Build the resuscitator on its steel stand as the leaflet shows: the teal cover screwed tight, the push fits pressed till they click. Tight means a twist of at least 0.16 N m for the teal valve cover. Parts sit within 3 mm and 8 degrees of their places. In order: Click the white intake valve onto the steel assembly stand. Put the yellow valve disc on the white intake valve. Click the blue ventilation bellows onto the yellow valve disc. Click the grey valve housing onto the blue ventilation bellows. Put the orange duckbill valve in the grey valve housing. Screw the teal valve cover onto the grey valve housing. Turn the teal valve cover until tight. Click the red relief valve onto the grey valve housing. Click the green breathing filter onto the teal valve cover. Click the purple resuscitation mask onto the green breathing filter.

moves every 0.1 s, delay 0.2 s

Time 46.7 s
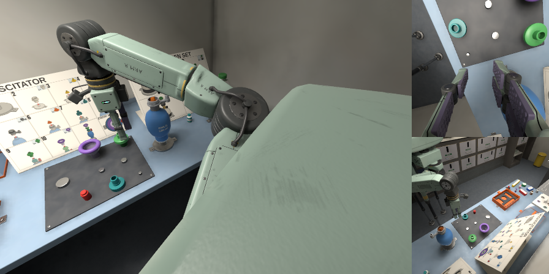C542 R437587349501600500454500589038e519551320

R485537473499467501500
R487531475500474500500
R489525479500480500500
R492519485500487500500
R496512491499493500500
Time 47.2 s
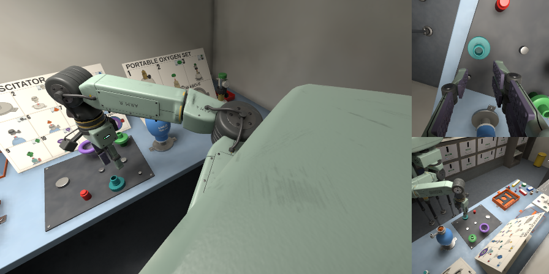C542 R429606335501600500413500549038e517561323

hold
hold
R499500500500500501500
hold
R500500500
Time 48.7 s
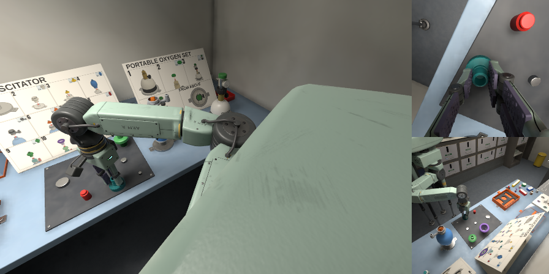C542 R428618331500600500408500540021e517567324

hold
hold
hold
R500490500
R501479501
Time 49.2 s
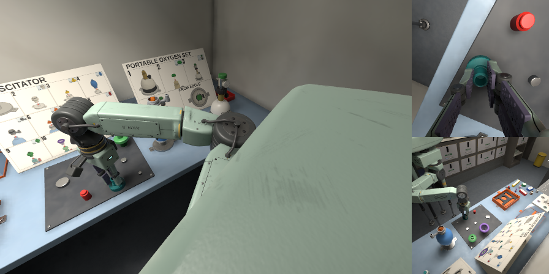C542 R428618331500600500408500540020e517567324

R504468507501498500500
R508462514502496500500
R514458523502494499500e507466489
R518456530503492499500e508464487
R519456532503491500500
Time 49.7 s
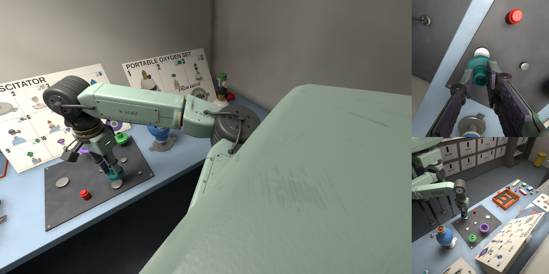C542 R431602337500600502406499535020e519557322

R519457533504491500500
R520457534504491500500
R520458533504491500500
R520458533504491500500
R520459534505490499500
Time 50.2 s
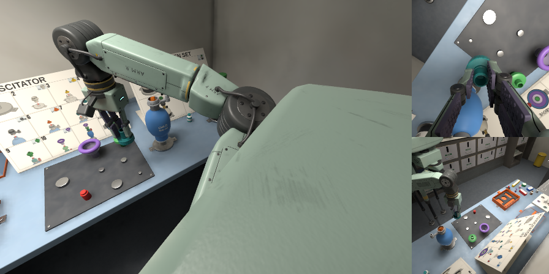C542 R440581352499600507402497521020e521549318

R522461537505490499500
R522467538505490499500
R521477537504493500500
R520486535503495500500
R516495528502497499500
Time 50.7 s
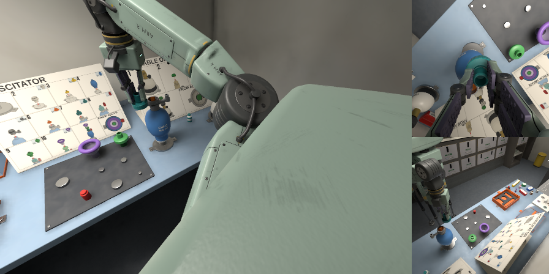C542 R451562371497599513400497503020e519542316

R511501519502498499500
R505502509
R502501503
hold
hold
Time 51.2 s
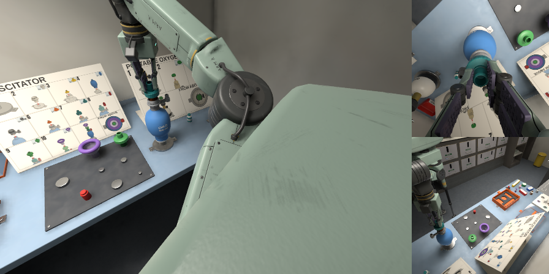C542 R457559381497599515400497499020e517541316

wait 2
R499505499
R499509499499499501500
R499511500
R500509500
R500507500
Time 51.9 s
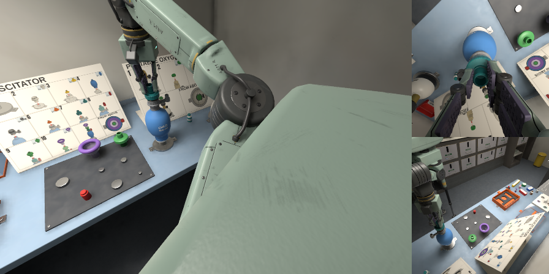C542 R456562381496599515400496498020e517542317

R500505500
R500502503
R499501505
R499500504499500500500
R499501503498501499500
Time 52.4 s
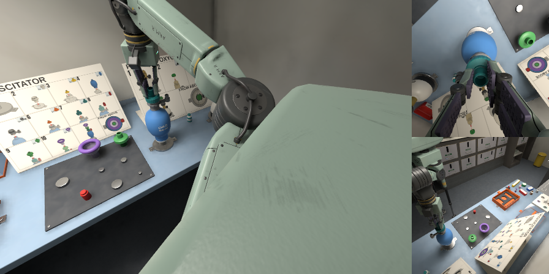C542 R456565382496599514400496498020e518544317

R499501504496501499500
R499502504494500498500
R499502504493500498500
R499502503494500499500
R500503502495500499500
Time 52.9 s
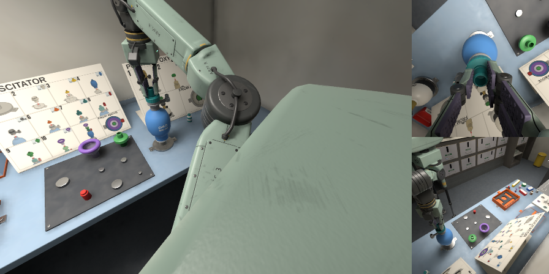C542 R456565383499600504400499499020e511544320

R500505500497502499500
R500504500499511500500
R500503500500523500500
R500503500500538500500
R500503500500549500500
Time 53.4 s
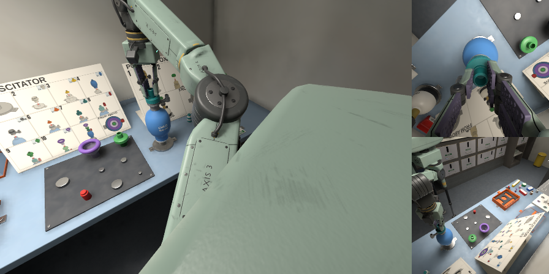C542 R456566383500600500401500515020e508544320

R500503501500555500500
R499503501500557500500
R499503501500558500500
R500503501500556501500
R500503501500556501500
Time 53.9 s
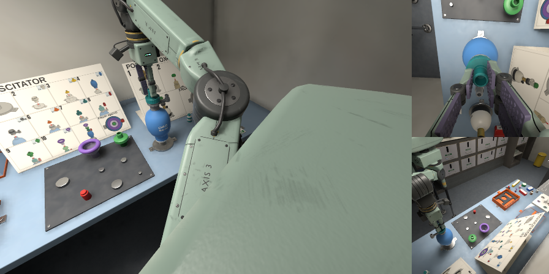C542 R456566383500600500446500584020e508542320

R499503501500557500500
R499503501500558500500
R500503501500558500500
R500503501500557500500
R500503501500557500500
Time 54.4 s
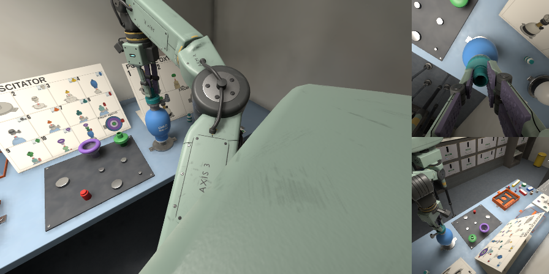C542 R456566383500600500550500586020e508539318

R500503501500556500500e501502501
R500503501500557500500
R500503501500558500500
R500503501500558500500
R500503501500557500500e501504502
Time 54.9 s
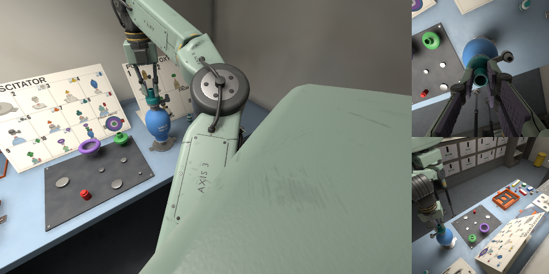C542 R456566383500600500599500514020e508539318

R500503501500556500500
R500503501500558500500
R500503501500556500500e501499499
R500503501500556500500e501505502
R500503501500556500500
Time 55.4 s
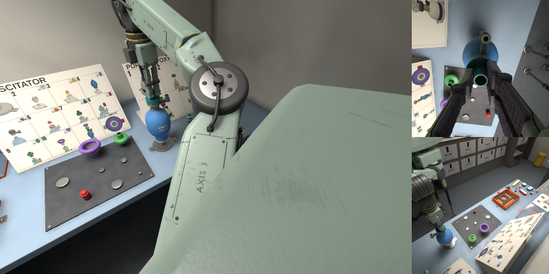C542 R456567383501600500556499417020e508538317

R500503500500556500500
R500503500500555500500e503498498
R501503500500546500500e503502500
R500503501500533500500
R500503501500518500500
